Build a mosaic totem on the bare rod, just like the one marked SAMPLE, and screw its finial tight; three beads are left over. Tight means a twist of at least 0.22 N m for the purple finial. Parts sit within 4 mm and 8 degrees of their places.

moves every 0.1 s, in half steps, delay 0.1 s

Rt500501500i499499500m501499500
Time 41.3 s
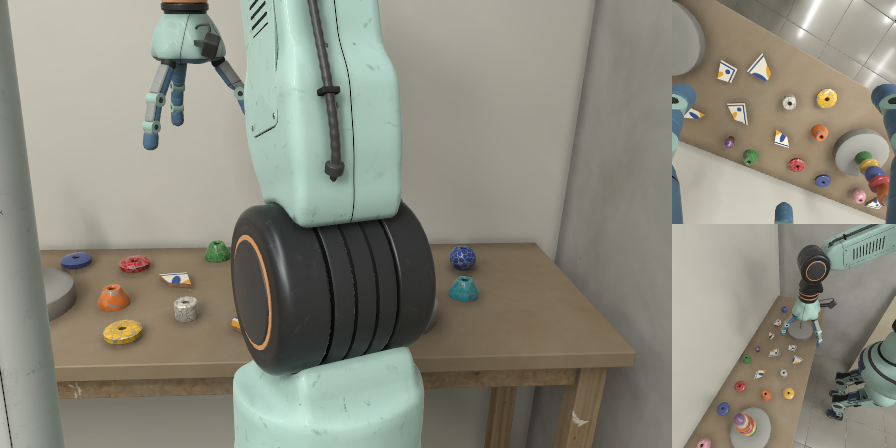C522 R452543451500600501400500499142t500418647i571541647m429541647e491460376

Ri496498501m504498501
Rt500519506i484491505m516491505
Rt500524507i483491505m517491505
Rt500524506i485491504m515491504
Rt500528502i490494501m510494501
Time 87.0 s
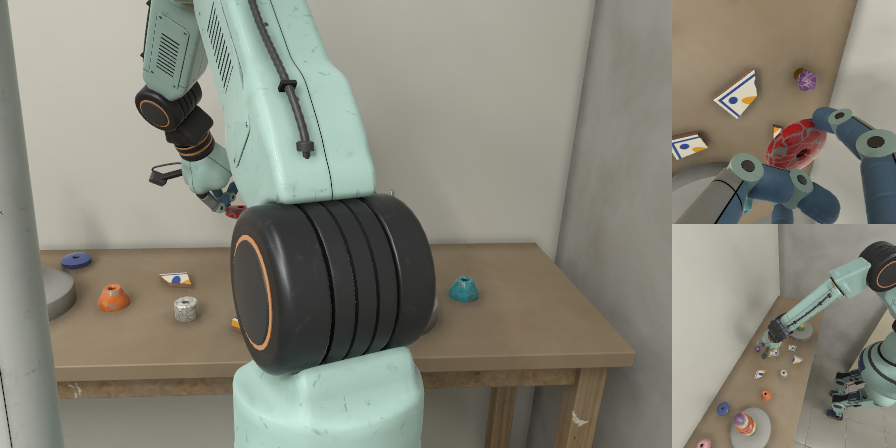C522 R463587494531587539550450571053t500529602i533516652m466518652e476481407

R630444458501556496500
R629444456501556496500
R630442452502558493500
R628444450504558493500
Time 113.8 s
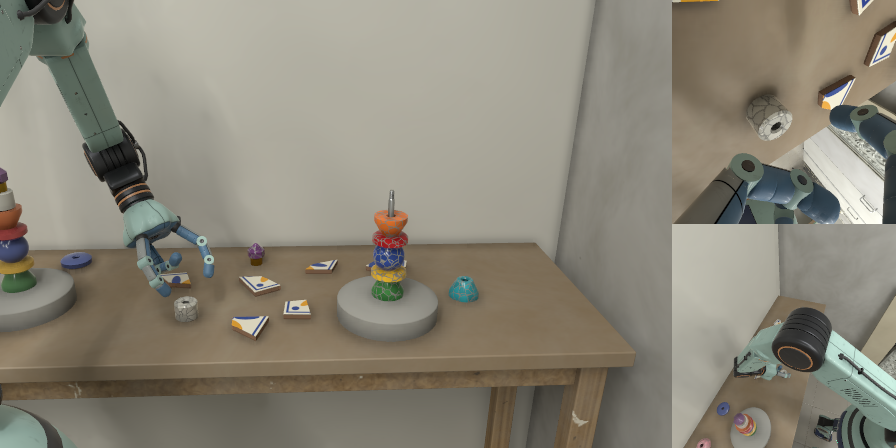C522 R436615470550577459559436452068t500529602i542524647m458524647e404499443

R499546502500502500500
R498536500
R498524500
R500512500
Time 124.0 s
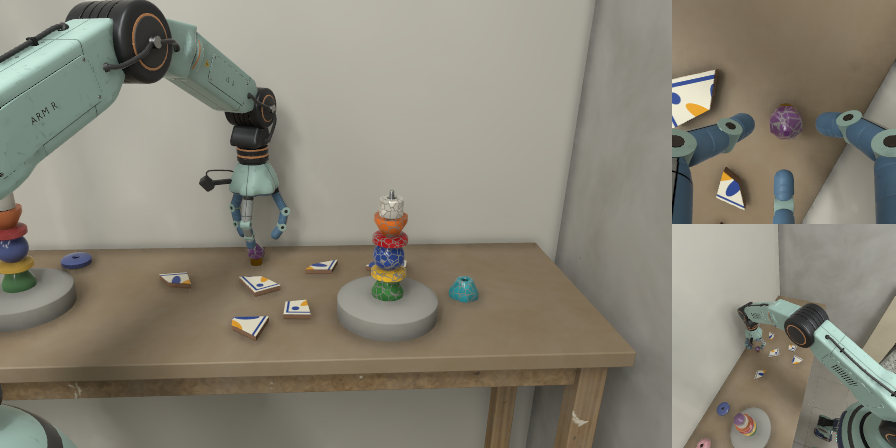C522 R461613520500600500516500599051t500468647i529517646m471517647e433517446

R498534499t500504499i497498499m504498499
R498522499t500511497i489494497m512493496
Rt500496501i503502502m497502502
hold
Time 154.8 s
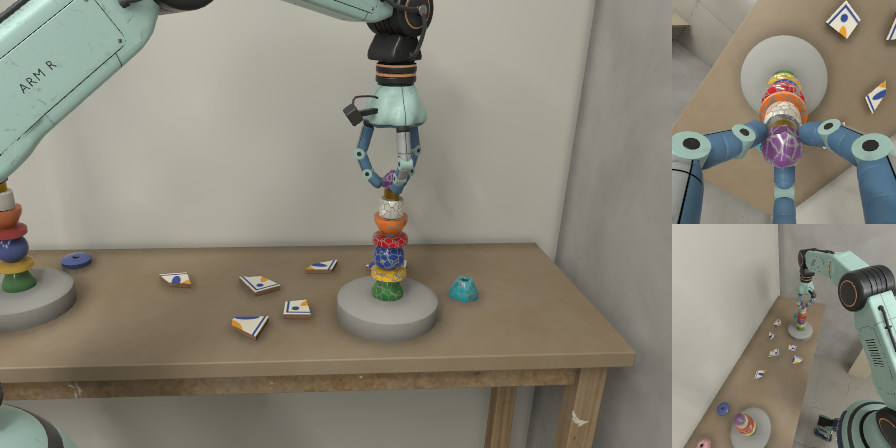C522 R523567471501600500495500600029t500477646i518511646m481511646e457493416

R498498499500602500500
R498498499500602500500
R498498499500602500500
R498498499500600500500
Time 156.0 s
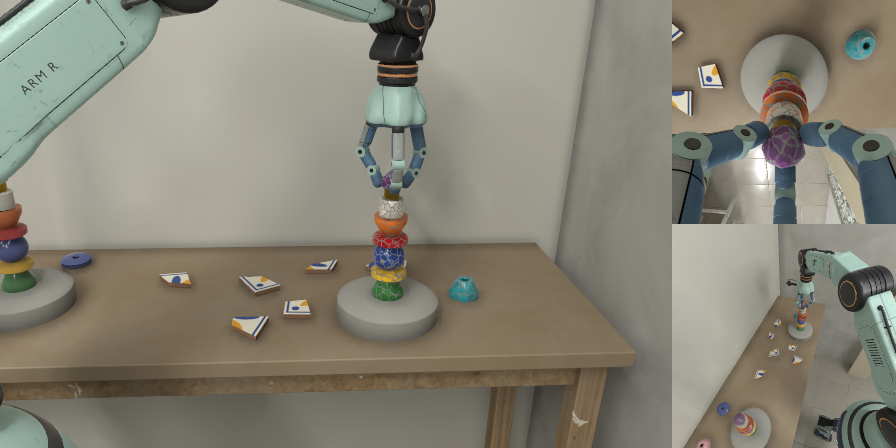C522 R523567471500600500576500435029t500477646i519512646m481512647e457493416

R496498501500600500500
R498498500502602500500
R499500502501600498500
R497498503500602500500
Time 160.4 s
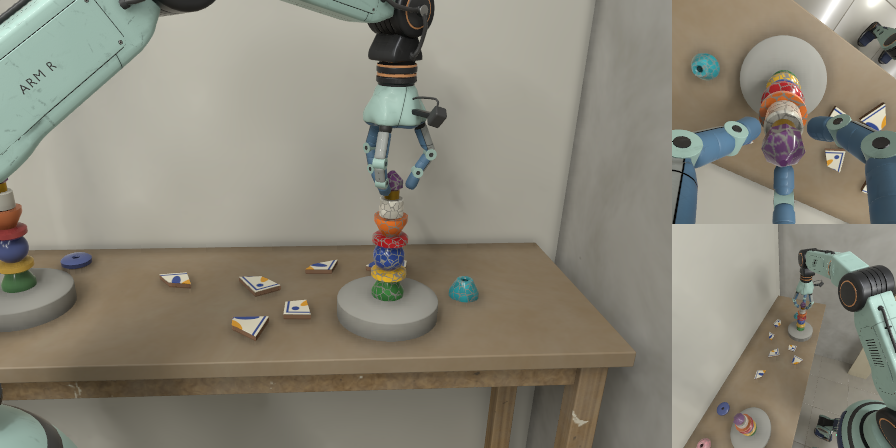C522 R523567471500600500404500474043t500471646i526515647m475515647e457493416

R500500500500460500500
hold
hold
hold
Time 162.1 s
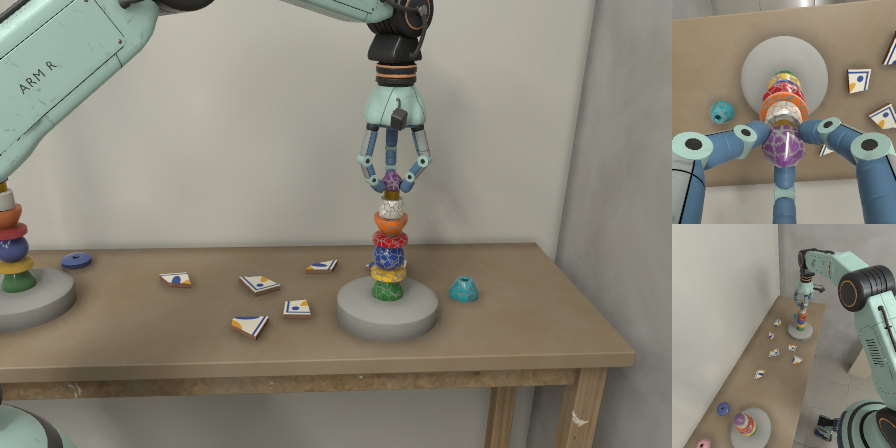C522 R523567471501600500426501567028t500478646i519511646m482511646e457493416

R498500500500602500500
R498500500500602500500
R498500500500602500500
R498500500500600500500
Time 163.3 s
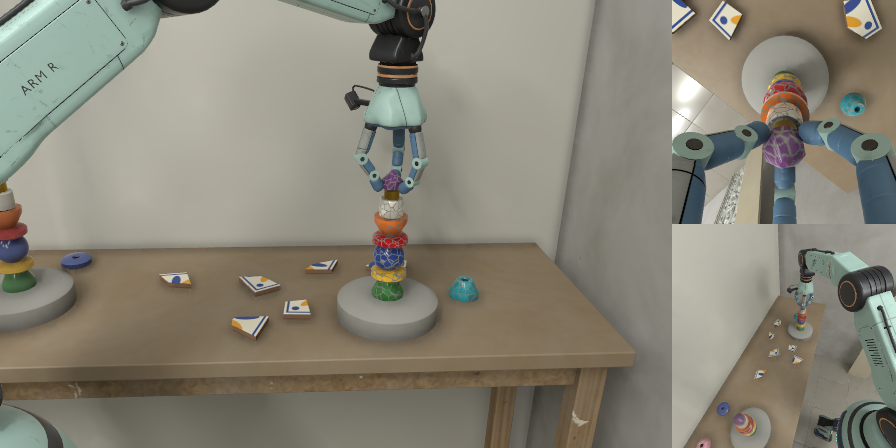C522 R523568471500600500600500508028t500478646i519511646m481512646e457493416

R499500502502602500500
R499500502502602500500
R498500500500602500500
R499500502500602500500
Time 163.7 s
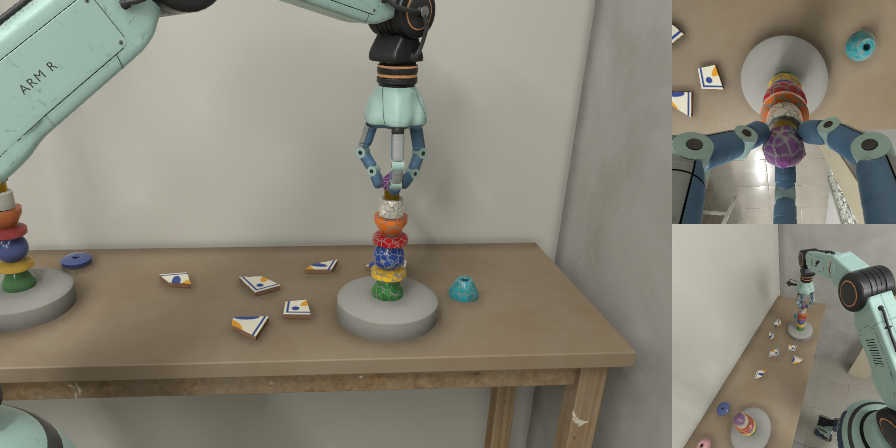C522 R523568471500600500576500435028t500478646i520510646m482512646e457493416

R500500502500600498500i481491491m514486491
R500500502500602498500
R500500502500602500500
R500500502500602500500i480494491m513484491
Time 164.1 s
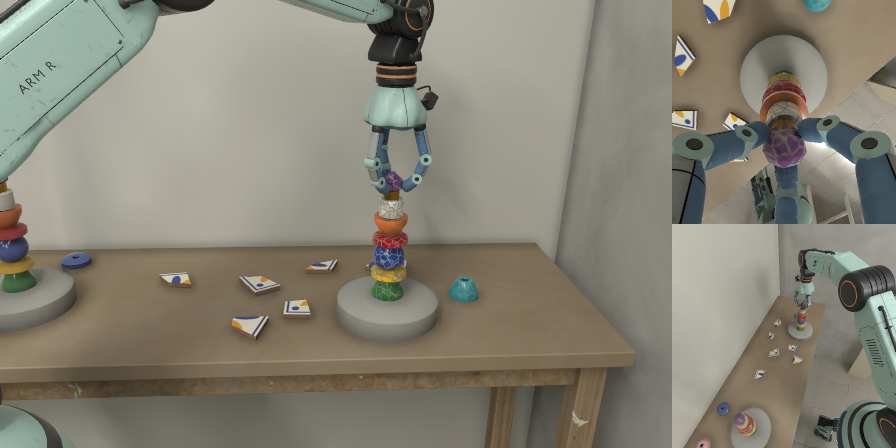C522 R523568471500600500510500400028t500478646i521508647m483514646e457493416

R500500502500598500500i479495491m511482491
R500500500500464500500i478497491m510480491
Ri478500492m508477491
hold
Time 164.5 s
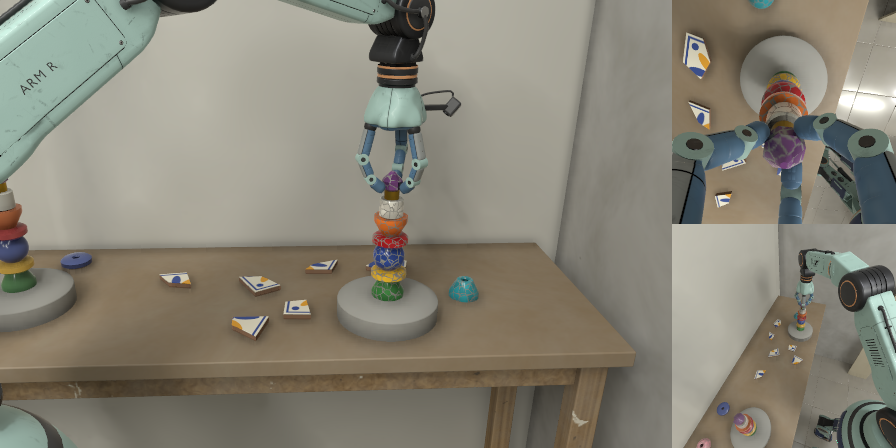C522 R524568471501600500492500400028t500478647i519508646m481513646e457493416

Ri483496492m515482490
hold
R494500501500508500500t500516492i482495491m517481488
R494500501500522500500t500517492m518481488
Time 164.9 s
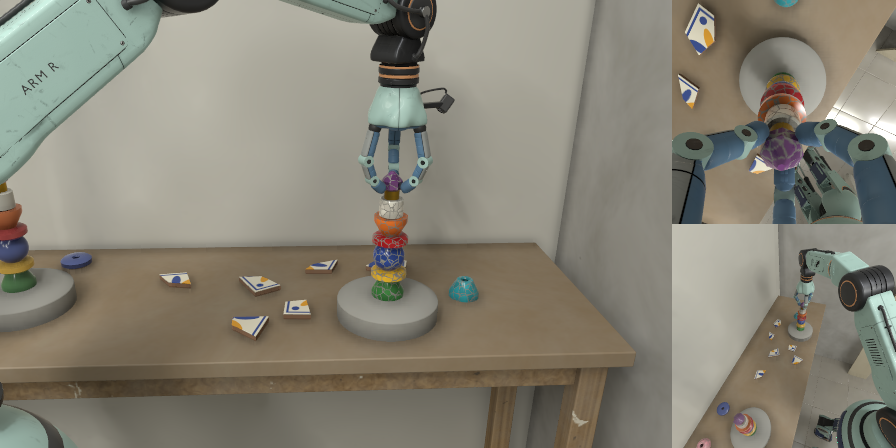C522 R524568471501600500495500400028t500478646i517509646m479512646e457493416

R494500501500532500500m518480488
R494500501500536500500i481496491m517479488
R494500501500536500500m515477488
R496500501500532500500i478499491
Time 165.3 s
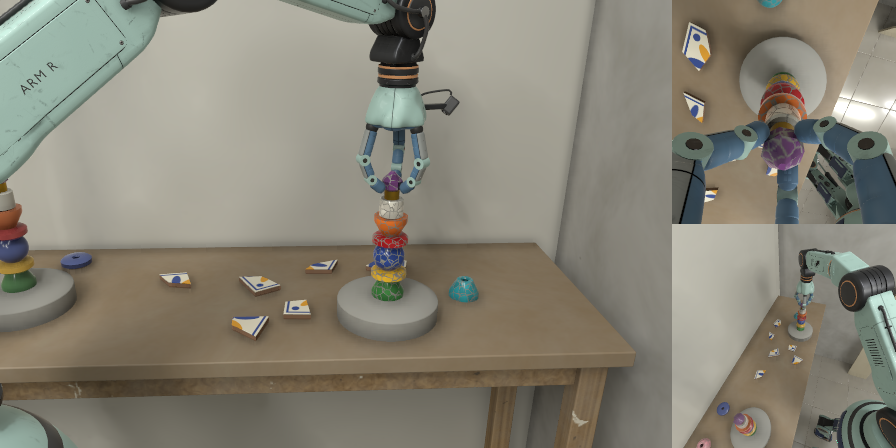C522 R523568471501600500471500404027t500478646i520507646m483515646e457493416

R497500503500522500500i478501491m512475488
R497500503500512500500
hold
Ri477503491m512474488
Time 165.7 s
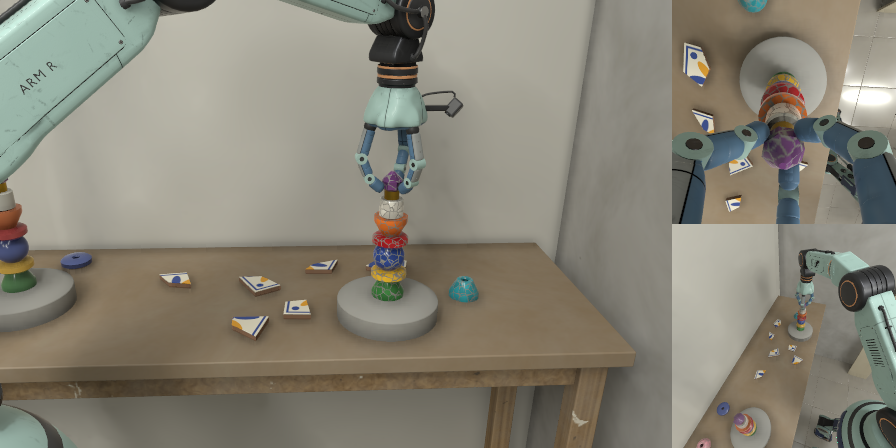C522 R523568471501600500459500409027t500478646i520507646m483515646e457493416

hold
R498500500500500500500
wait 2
Ri477503491
Rt500511496i485499495m510484493
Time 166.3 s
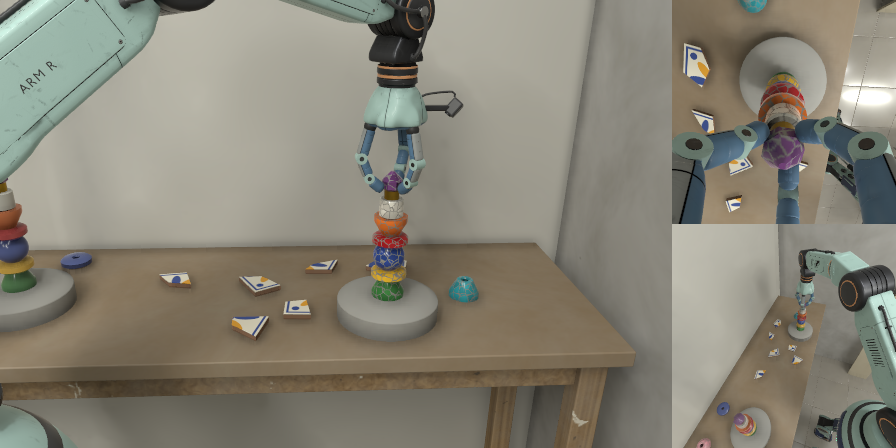C522 R523568471501600500459500409028t500478646i519508646m483515646e457493416

R497498503t500503499i496500499m502496499
Rt500498500i501500500m499501500
Rt500497500i503502500m496501500
Rt500494500i506505500m493502500
Rt500481500i517513499m480507500
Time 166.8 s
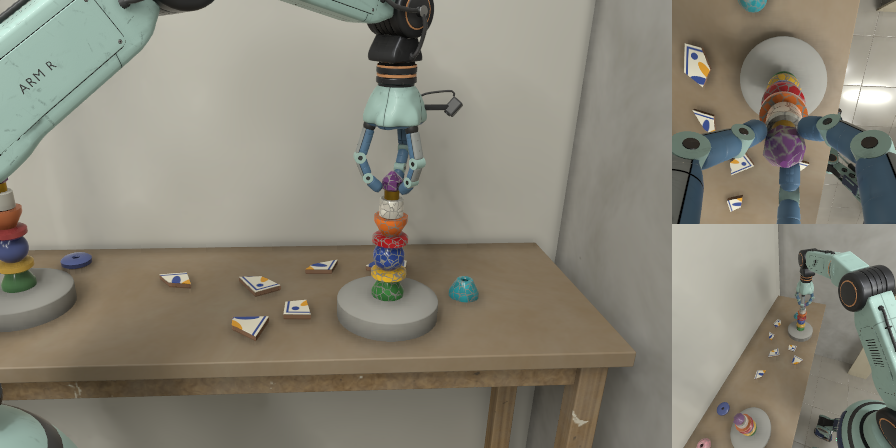C522 R523567471501600500459500409035t500474647i523510647m480516646e457493416

Ri518514499m483506501
Ri512509499
Ri504503500m495501500
hold
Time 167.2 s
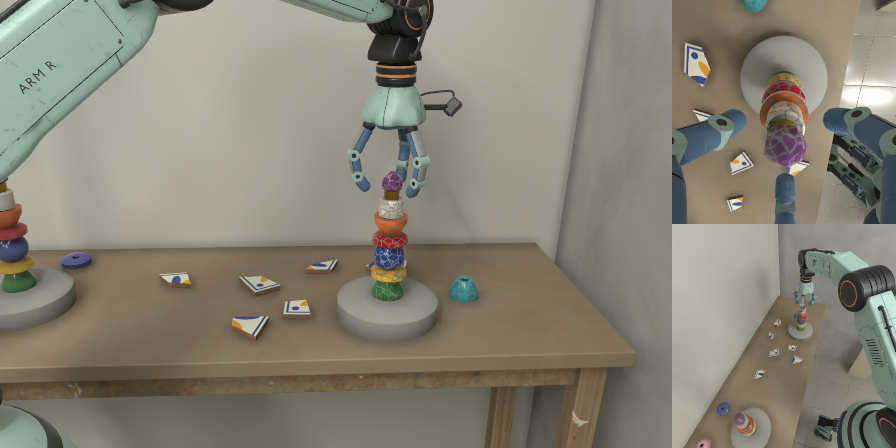C522 R523567471501600500459500409071t500457647i538521646m463522647e457493416

hold
R500496500i499500500
R500490500
R500480500
R500468498
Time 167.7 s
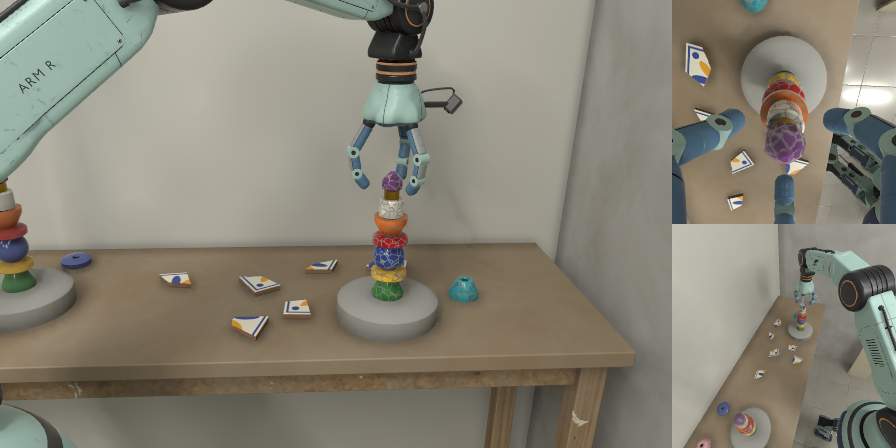C522 R523565471501600500459500409070t500457647i538522646m463522647e457492416

R495454495
R487446487
R470448470
R454456455
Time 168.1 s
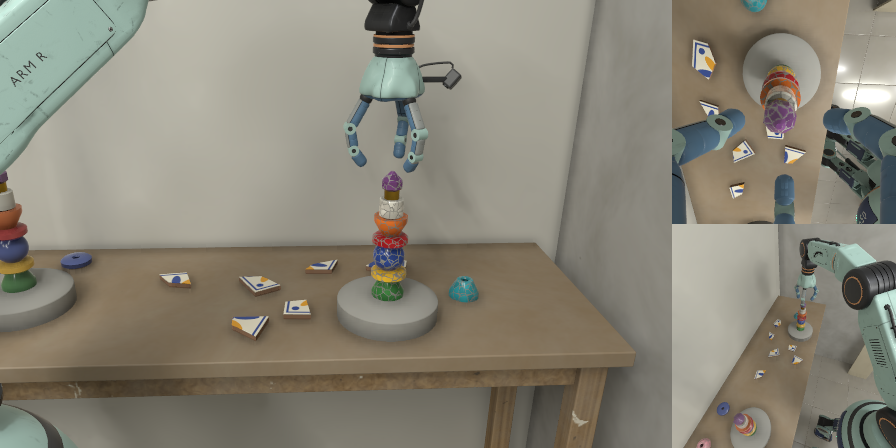C522 R520554468501600500459501409070t500457647i538522646m463522647e453486412

R442462444
R439468442
R447476451
R463484466
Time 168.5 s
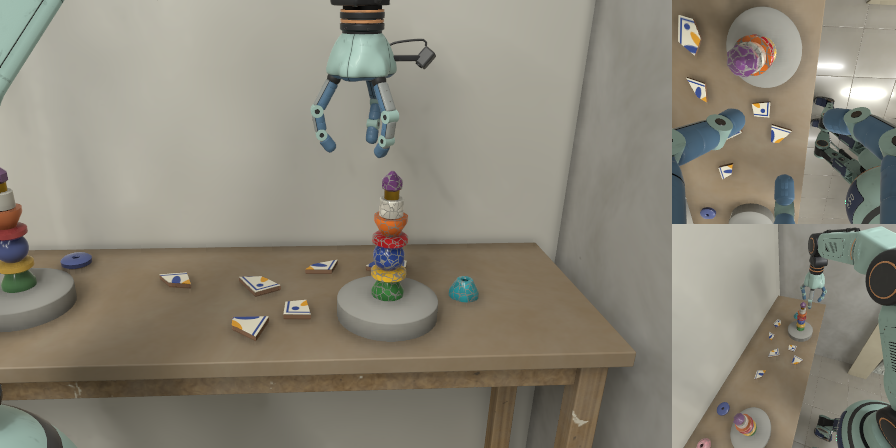C522 R507547456501600501459501409070t500457647i538522646m463522647e440471402

R482492484499500502500
hold
hold
hold
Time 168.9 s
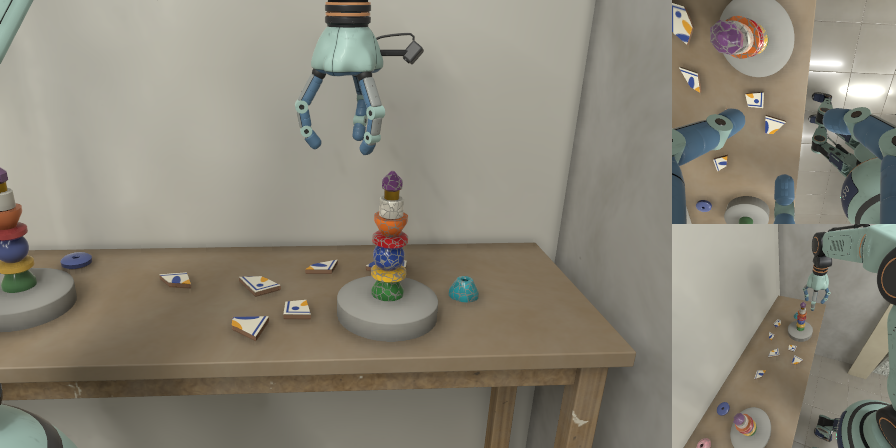C522 R505546454500600500459500409070t500457647i538522646m463522647e438470401

hold
hold
hold
hold
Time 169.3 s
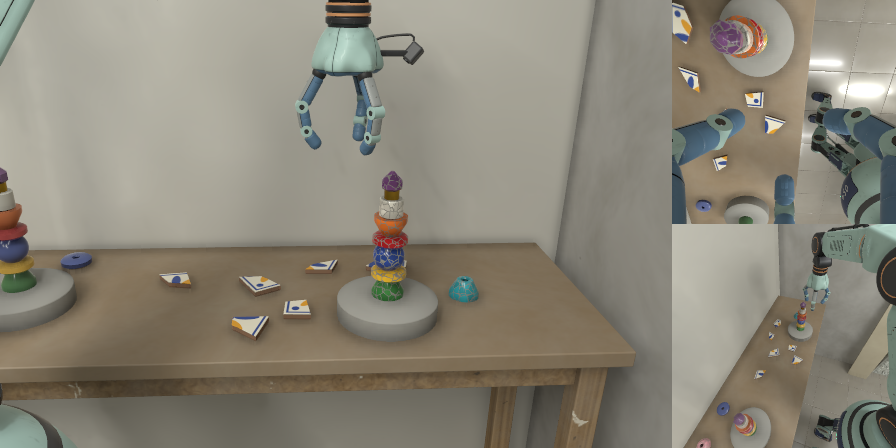C522 R505546454500600500459500409070t500457647i538522646m463522647e438470401

hold
hold
hold
hold
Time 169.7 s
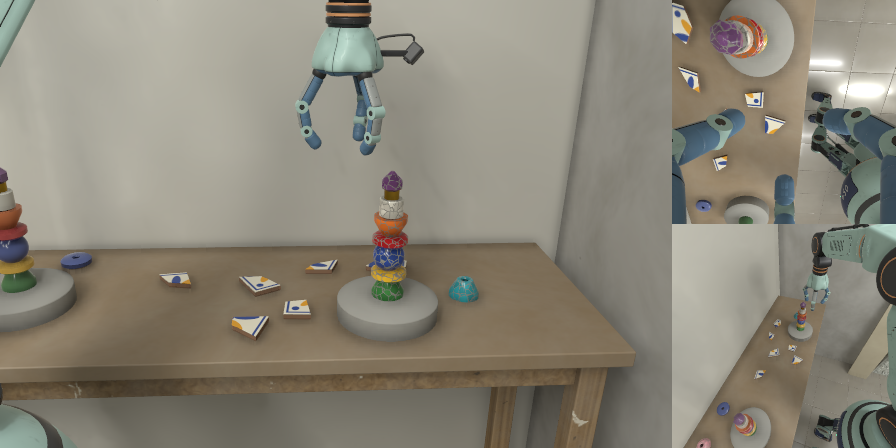C522 R505546454500600500459500409070t500457647i538522646m463522647e438470401

done
